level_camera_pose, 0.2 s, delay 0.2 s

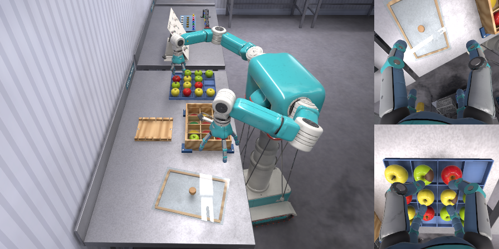R -61 950 1576, 0 100 -1, 72 1 70, 60, tips 0 -37 123, 37 0 123, 0 37 123, -37 0 123. L 121 772 734, 0 100 0, -20 0 98, 126, tips 0 73 123, 73 0 123, 0 -73 123, -73 0 123. Base. Camera 1067, 0 67 74, 100 0 0
R485737644500600499572501570060t500500500i500500500m500500500r500500500 L530693433500600500480500598126t500500500i500500500m500500500r500500500 B500500500

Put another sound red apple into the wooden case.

R481746654499600499572501570061m500501500
